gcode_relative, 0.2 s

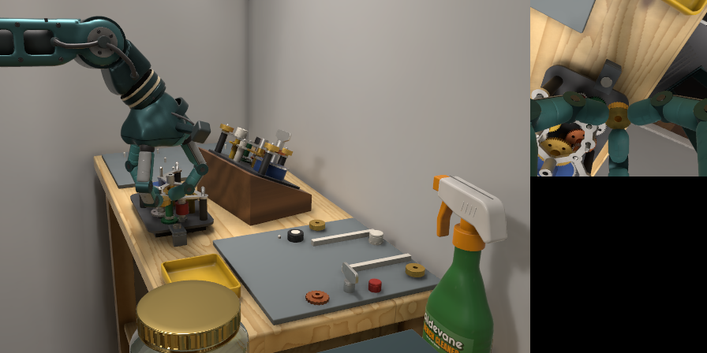R 314 106 64, 1 -1 -100, -94 -33 -1, 19, tips 0 -18 136, 15 9 136, -15 9 136. Base. Camera 458 -701 379, 1 95 -32, 100 -1 1

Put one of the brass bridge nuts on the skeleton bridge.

G91 G1 X-18.4 Y31.9 Z10.2 A0.0 B0.4 C7.6 S4.5
